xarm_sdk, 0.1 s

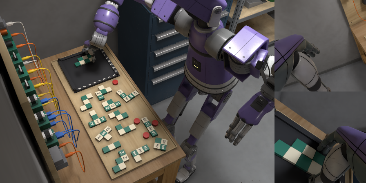R 283 -530 34, 0 0 -100, -20 -98 0, 62, tips 15 8 125, 24 85 125, 6 85 125, -10 40 66. L 302 385 433, 0 0 -100, -100 0 0, 96, tips 15 12 123, 21 -106 124, 4 -106 125, -13 -107 122. Base. Camera 914 570 1260, -42 -47 -77, -76 65 2
right.set_servo_cartesian([283.1, -530.0, 33.5, 180.0, -0.2, -11.6])
right.set_gripper_position(547)
right.move_thumb(15.3, 8.2, 124.6)
right.move_index(23.7, 84.9, 125.4)
right.move_middle(6.4, 85.1, 125.1)
right.move_ring(-10.0, 40.2, 65.6)
left.set_servo_cartesian([301.5, 384.5, 433.3, 179.9, -0.1, -90.0])
left.set_gripper_position(850)
left.move_thumb(15.0, 12.0, 123.1)
left.move_index(21.1, -105.7, 124.2)
left.move_middle(4.0, -106.2, 125.3)
left.move_ring(-12.5, -106.9, 121.5)
base.move(0.0, 0.0, 0.0)

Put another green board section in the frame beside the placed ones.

right.set_servo_cartesian([283.1, -529.9, 42.1, 180.0, -0.2, -11.6])
right.set_gripper_position(550)
right.move_thumb(15.1, 8.4, 124.6)
right.move_index(23.6, 84.9, 125.3)
right.move_middle(6.3, 85.0, 125.1)
right.move_ring(-10.0, 40.2, 65.7)
left.set_servo_cartesian([301.7, 384.7, 433.4, 179.9, -0.1, -90.0])
